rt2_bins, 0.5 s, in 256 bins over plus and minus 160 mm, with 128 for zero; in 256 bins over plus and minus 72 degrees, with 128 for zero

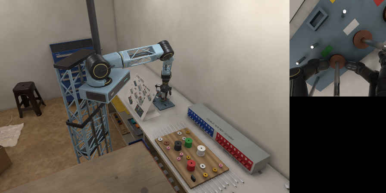R 329 682 25, -1 -1 -100, 3 100 -1, 34, tips 0 -31 158, 30 111 167, 0 26 160, -30 110 167. Base. Camera 758 -1016 1156, -30 79 -53, 94 34 -2

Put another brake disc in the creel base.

0 128 128 126 128 128 128 181 128 123 129 128 133 125 128 135 129 128 132 125 128 128 128
